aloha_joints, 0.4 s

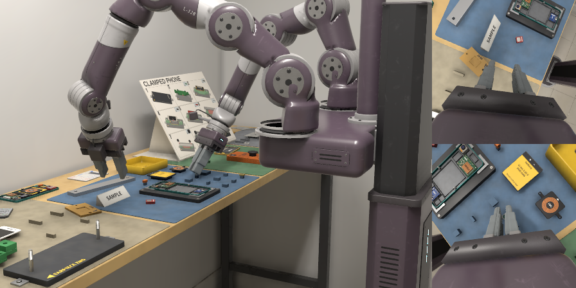R joints 12 19 79 52 -116 -36 -126, 486 -155 29, 28 49 -83, 86 -50 -1, 11. L joints 24 48 3 102 49 45 39, 476 243 111, 14 -53 -84, -97 -25 -1, 39. Torso joints 719. Base. Camera -399 1338 455, 47 -86 -20, -88 -48 0
[0.420, 0.830, 0.047, 1.777, 0.859, 0.793, 0.683, 0.41, 0.203, 0.335, 1.384, 0.900, -2.028, -0.635, -2.206, 0.12, 0.719, 0.000, 0.000, 0.000]

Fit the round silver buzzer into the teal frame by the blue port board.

[0.420, 0.830, 0.047, 1.777, 0.859, 0.793, 0.683, 0.41, 0.121, 0.157, 1.395, 1.044, -2.096, -0.677, -2.201, 0.10, 0.719, 0.000, 0.000, 0.000]
